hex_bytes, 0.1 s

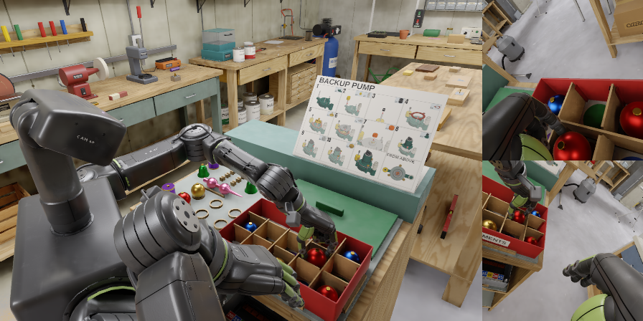R -2 407 304, 0 100 0, 87 0 49, 96, tips 15 -12 123, 21 106 124, 4 106 125, -13 107 122, -28 104 102. L 168 591 586, 0 100 -7, -100 -1 -9, 27, tips 15 -18 124, 15 -75 125, 6 -44 67, -10 -41 59, -22 -41 54. Base. Camera 1531, -1 48 87, 100 3 0

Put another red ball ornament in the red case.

8008008008008008000008008008008008008008008008008008008008008008007FF7FE805800800800E19800800800800800800800800800800800800800800800800800800
